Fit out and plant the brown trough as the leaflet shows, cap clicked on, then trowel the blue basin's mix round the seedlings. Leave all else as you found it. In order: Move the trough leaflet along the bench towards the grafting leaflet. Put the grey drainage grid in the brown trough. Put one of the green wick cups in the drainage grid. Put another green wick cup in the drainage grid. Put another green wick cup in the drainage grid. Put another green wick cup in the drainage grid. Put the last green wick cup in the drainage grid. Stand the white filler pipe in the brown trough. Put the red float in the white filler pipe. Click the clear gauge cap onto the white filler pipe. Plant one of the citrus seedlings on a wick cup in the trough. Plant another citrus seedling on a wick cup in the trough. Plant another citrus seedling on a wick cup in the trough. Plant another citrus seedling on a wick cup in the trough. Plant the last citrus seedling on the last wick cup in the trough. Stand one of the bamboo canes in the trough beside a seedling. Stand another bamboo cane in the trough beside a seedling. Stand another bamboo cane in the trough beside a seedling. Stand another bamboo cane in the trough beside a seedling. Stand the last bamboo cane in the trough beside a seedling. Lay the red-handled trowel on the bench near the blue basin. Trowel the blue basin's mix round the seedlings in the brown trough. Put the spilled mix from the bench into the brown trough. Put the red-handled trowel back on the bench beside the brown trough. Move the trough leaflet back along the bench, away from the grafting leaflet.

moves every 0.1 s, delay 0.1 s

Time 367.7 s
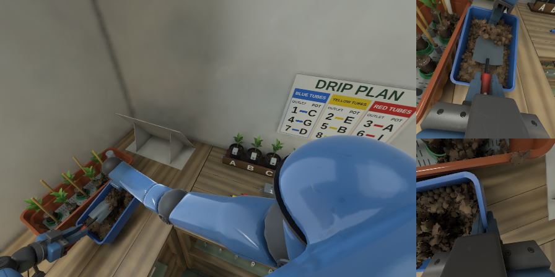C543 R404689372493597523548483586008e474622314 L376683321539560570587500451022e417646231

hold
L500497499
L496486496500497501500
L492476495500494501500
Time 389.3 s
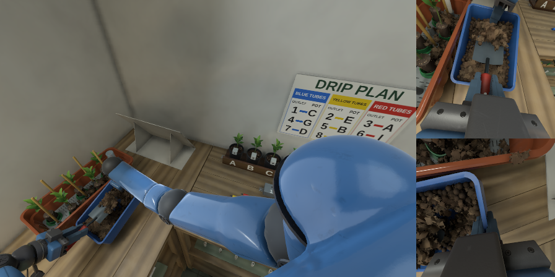C543 R404689372493597523548483586008e474622314 L376683321538562568587500451022e417645232

hold
hold
hold
hold
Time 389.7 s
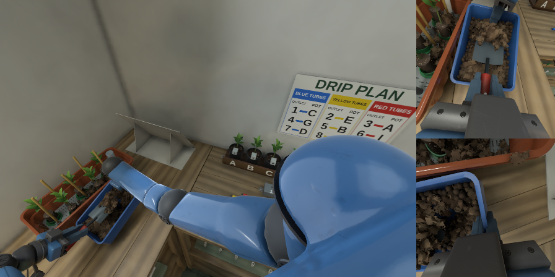C543 R404689372493597523548483586008e474622314 L376683321538562568587500451022e417646232

hold
hold
hold
L496486496501497500500
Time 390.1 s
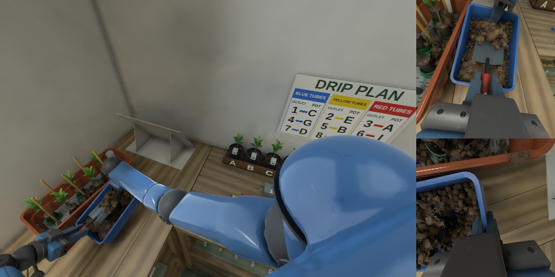C543 R404689372493597523548483586008e474622314 L376683321538562568587500451022e417646232

L492475494501494501500
L490477499501489503500
L488485506500484503500
L484492511499483499500
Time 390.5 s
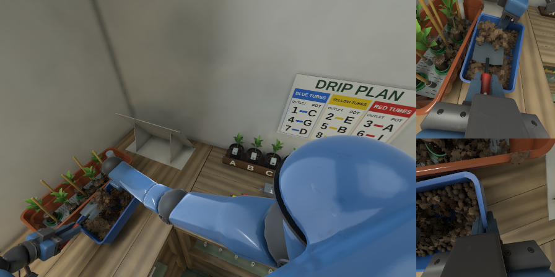C543 R404689372493597523548483586008e474622314 L372675321527563573593503464022e419647230

L479496514497485495500
L477500514495488490500
L477503513495491486500
L482502510494493484500
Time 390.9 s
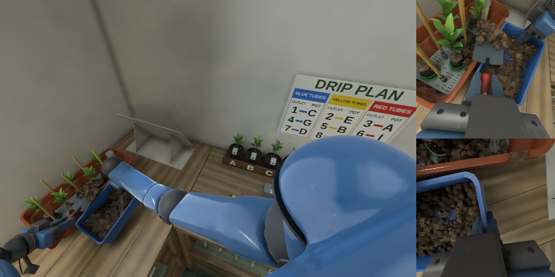C543 R404689372493597523548483586008e474622314 L362675327518565574598490484022e416645233

L490499508493493484500
L497497506493492485500
L503495505493492486500
L505494504493492486500
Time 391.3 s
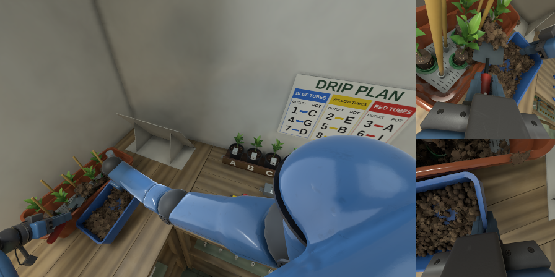C543 R404689372493597523548483586008e474622314 L359675331526567569594465498022e407638240

L504493504493492486500
L504494504493493485500
L504494505494492485500
L505494504495491485500
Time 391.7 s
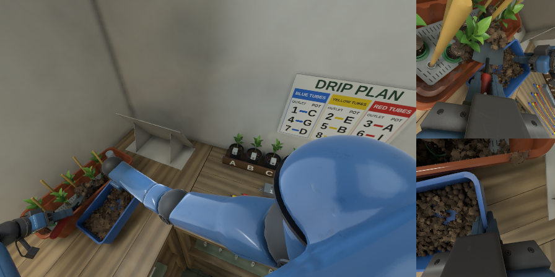C543 R404689372493597523548483586008e474622314 L360673333534568565583446514022e403634244

L505492502495491485500
L505492501497491485500
L505491500499490485500
L505491500500489485500
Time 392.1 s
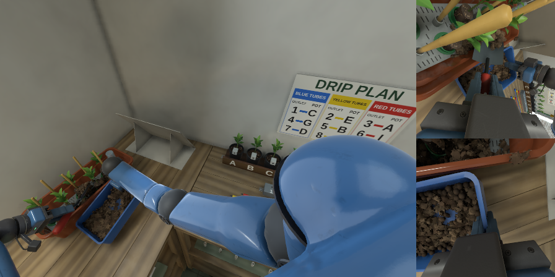C543 R404689372493597523548483586008e474622314 L362670334540564566565430529022e401632245

L505491500501489486500
L505492499501489486500
L504491498501488486500
L504492499502488485500
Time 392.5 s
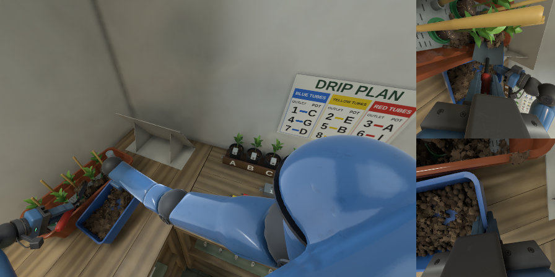C543 R404689372493597523548483586008e474622314 L364667334541555573542418538022e403635242

L504493499503489485500
L503494498503490485500
L503494499503491485500
L504496499503491484500
